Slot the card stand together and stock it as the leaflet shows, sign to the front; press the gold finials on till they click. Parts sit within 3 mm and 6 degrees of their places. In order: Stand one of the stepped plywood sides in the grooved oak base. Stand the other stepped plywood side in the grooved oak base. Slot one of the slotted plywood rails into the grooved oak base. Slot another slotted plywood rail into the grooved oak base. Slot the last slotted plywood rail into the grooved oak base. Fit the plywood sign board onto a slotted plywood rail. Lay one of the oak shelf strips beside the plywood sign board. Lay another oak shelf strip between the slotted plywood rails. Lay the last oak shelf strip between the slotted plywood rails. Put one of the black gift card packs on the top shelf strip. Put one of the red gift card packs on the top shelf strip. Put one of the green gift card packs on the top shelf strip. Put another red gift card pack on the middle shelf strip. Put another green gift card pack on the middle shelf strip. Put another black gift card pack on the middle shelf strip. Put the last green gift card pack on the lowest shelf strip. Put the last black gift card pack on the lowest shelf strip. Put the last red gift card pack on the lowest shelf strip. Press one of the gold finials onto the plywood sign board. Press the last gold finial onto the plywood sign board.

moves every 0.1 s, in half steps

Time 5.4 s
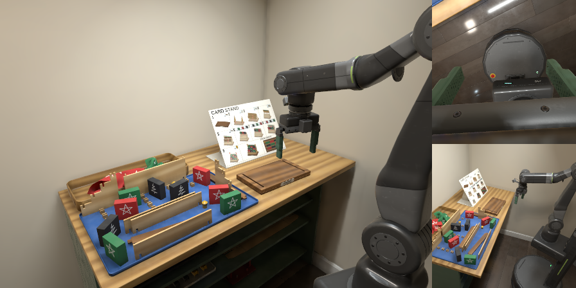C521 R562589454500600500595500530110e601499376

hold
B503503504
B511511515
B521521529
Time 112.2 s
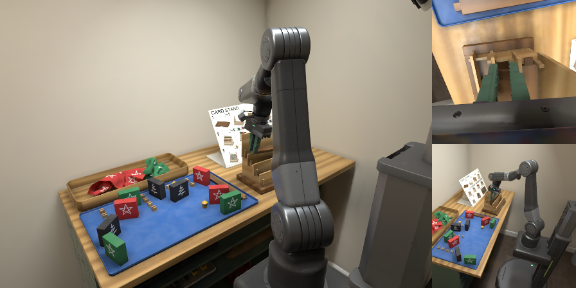C521 R536612516484598506448487584014e542508433

hold
R496500502501500503500
R494504506498498503500
R497512505
R498516503
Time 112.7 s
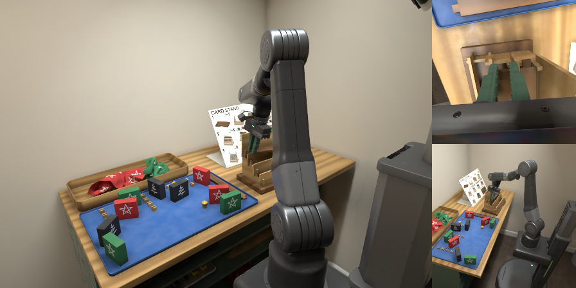C521 R535614517482598504447487584014e542509435

R498516499
R498516499502500501500
R498518499
R499518497
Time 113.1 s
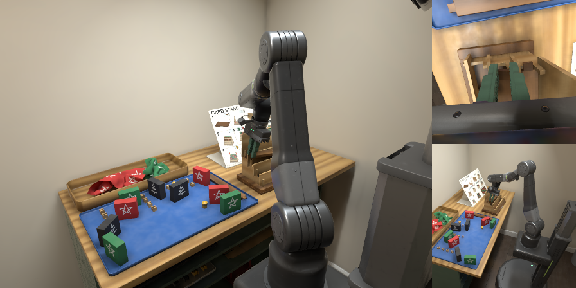C521 R535618518481598505448486584014e542510437

R499516497
R501516498
R501516498
R499514497500502500500
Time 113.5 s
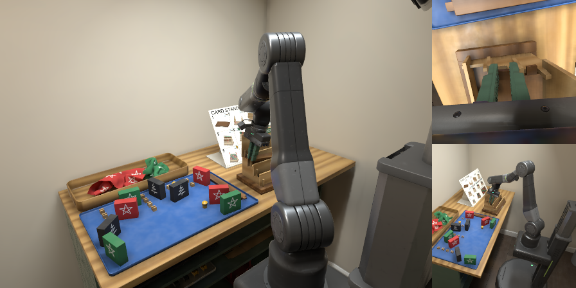C521 R535622518481598505448486584014e542511439

hold
R499500497
hold
hold
R499500497500500500510
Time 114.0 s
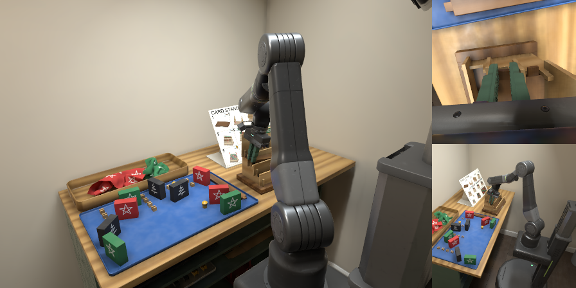C521 R535623518481598505448486584014e541511439

R499500497500500500504
hold
hold
R501500498
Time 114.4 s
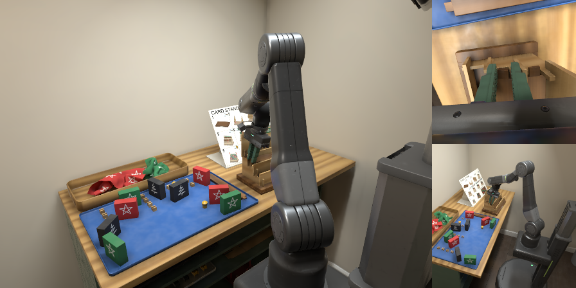C521 R535623517481598505448486584018e541511439

R501500498
R499496497
R501490496
R502486497
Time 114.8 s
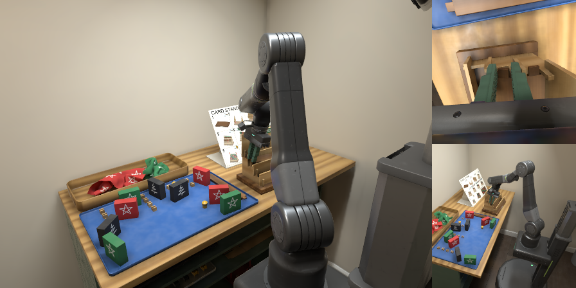C521 R535622517481598505448486584018e542511439

R504484498
R501488498
hold
hold
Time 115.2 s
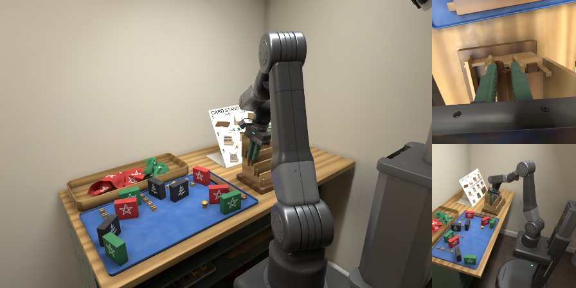C521 R535620517481598505448486584018e542510438

R501498498
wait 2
R499498497
hold
R498496496
hold
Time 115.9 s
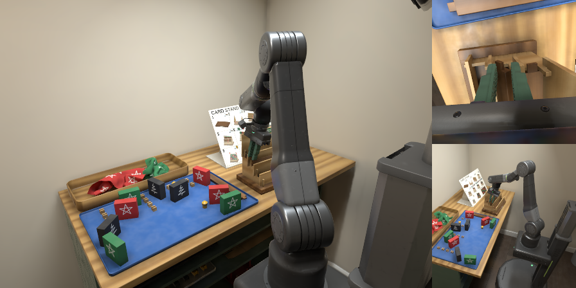C521 R535620517481598505448486584018e542510437

R499498497
hold
R499500497499500497482
R493498493502500487500
R486498486504500472500
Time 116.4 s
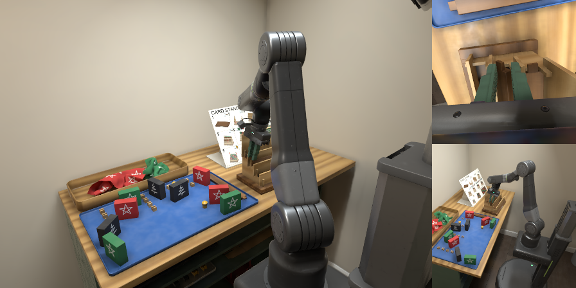C521 R535620517485599505448488584018e541510437

R477498480509500453500
R477502480515500441500
R486512488526502436500
R499520497535502437500
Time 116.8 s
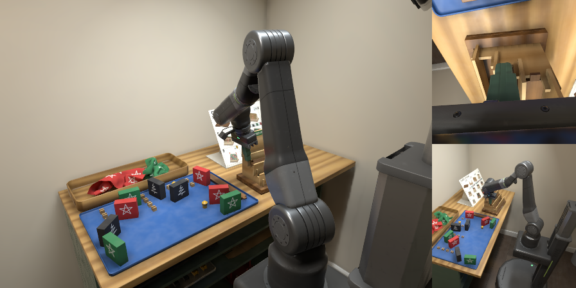C521 R531621514526595516446500584000e531510433

R506522502539500437500
R506522502541498438500
R502520501540498440500
R502516501539498444500
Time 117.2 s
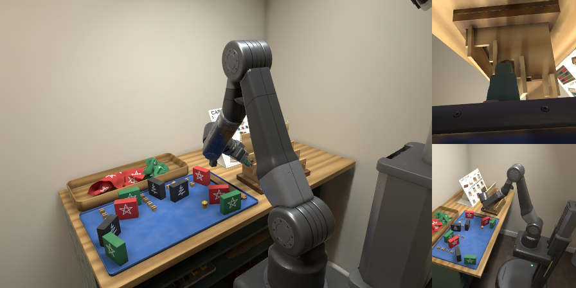C521 R532626514563566540446501584000e518516439

R510508507528498461500
R518502512515500481500
R526496512
R521494512501500498500
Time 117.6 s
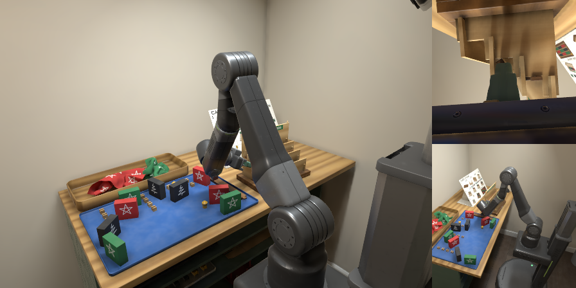C521 R535627516574547548446500584000e513522446

R513488506
R506486502
R501490498
hold
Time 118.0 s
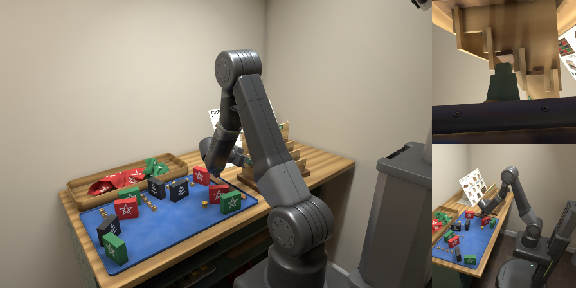C521 R536625517574547548446500584000e515521446

R501498498
hold
hold
hold
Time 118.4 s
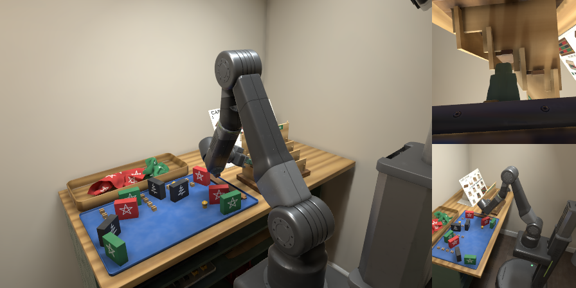C521 R536625517574547548446500584000e515521446

R496494495492500512522
R489488491481500528500
R482480483469502547500
R474476481460502560500
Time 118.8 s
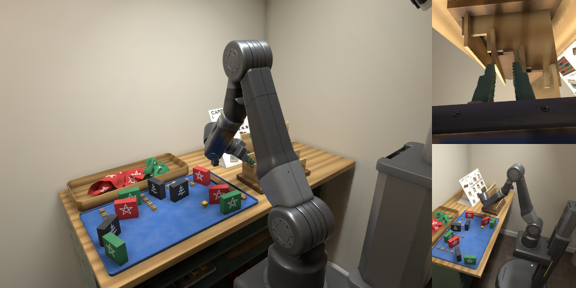C521 R533622515559572537446501584022e520515438

R472476484464500558500
R476478486471498548500
R478482486475500541500
R477482487476504539500
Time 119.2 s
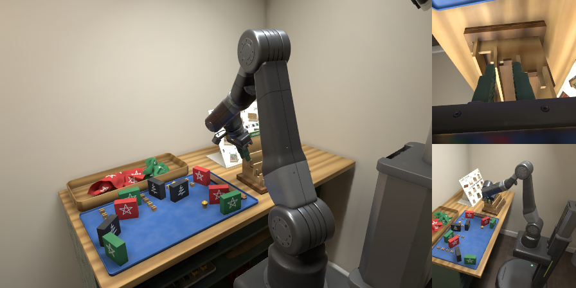C521 R528618512529594519446499584022e529509430

R467490500478520536500
R453502517485540531500
R435518536490562522500
R422528552494580516500
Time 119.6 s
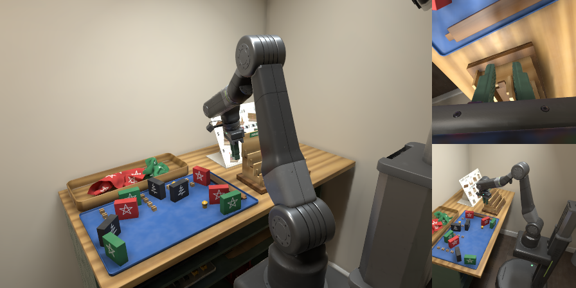C521 R516620518513599503479500598022e528512437

R418534558498590511500
R419536561501592510500
R419538561502590511500
R420540560505588511500
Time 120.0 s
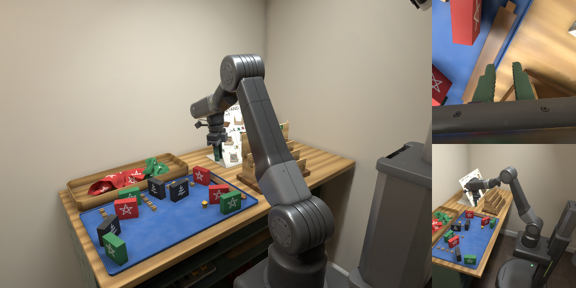C521 R499628531505600497546500589022e518524453

R427542555506580509500
R440544547507568507500
R460540531505546503500
R478532514503526502500
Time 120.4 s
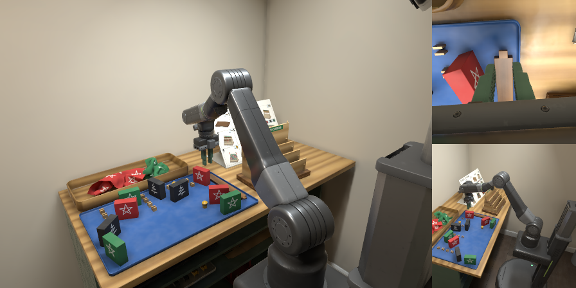C521 R487637540501600499579500561022e511535461

R492516504
R500504500
hold
hold
R501512498
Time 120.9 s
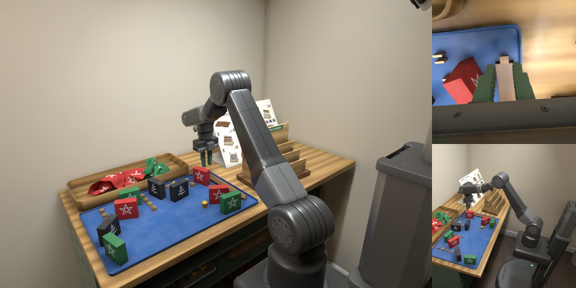C521 R487639541500600500580500559022e510536462

R501528498
R500542500
R501548498
R501542498
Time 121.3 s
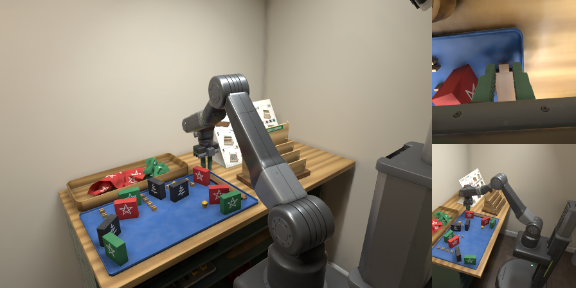C521 R487647541500600500580500560022e509540465

R501528498
R499514497
hold
hold
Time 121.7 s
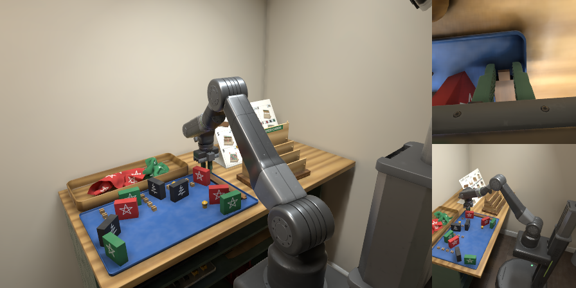C521 R487651541500600500580500560022e508542466

hold
R501498498500500500478
hold
hold
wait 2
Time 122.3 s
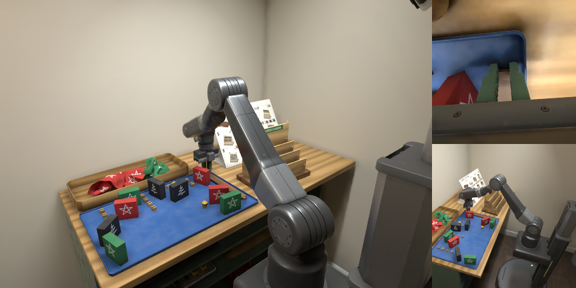C521 R487651541500600500580500560014e508542466

hold
R501486498
R501466498
R501436498
R502404497500498500500
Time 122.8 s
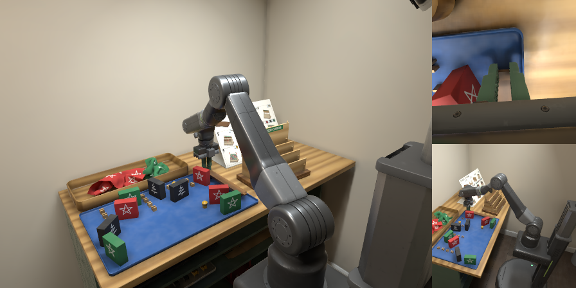C521 R487644541500600500580500560014e510539464

R506380494500496500500
R510370492500492500500
R515368488501488498500
R522368486501482498500
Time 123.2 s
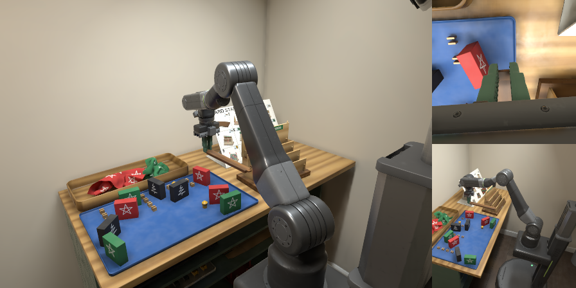C521 R489617540500600501577499564014e515528455

R534372477503474499500
R548378472504464501500
R567394460506450499500
R585418448507436500500
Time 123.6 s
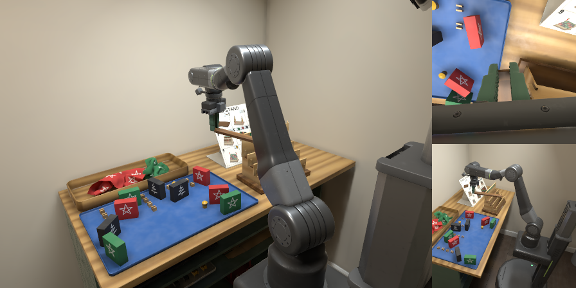C521 R499592534499600504556497583014e524516443

R599452438509424501500
R607486432508416503500
R607518432507416504500
R604540434507418504500
